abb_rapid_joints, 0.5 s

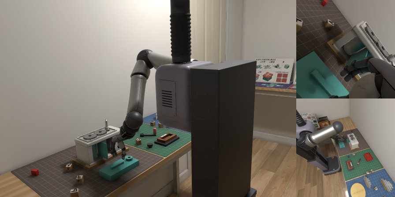R joints 108 -2 44 125 43 67 -39, 353 62 71, 0 0 -100, 100 7 0, 39, tips 12 14 104, 20 65 105, 5 65 106, -8 34 56. Torso joints 831. Base. Camera -436 639 552, 69 -68 -23, -71 -70 -5
MoveAbsJ [107.8,-1.9,43.8,124.8,43.0,67.0,-38.7], vmax, fine, tool0;
g_MoveTo 38.9;
Set_thumb [12.4,13.7,104.3];
Set_index [20.0,65.3,105.2];
Set_middle [5.1,65.3,105.7];
Set_ring [-8.4,33.8,55.7];
Set_torso [830.7];
Set_base [0.0,0.0,0.0];

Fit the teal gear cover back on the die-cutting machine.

MoveAbsJ [103.2,-3.6,40.8,121.3,39.5,67.1,-36.5], vmax, fine, tool0;
g_MoveTo 23.6;
Set_thumb [12.5,21.3,104.4];
Set_index [20.0,56.7,105.2];
Set_middle [5.0,56.2,105.0];
Set_ring [-8.4,33.8,55.0];
Set_base [-0.1,-0.2,0.0];
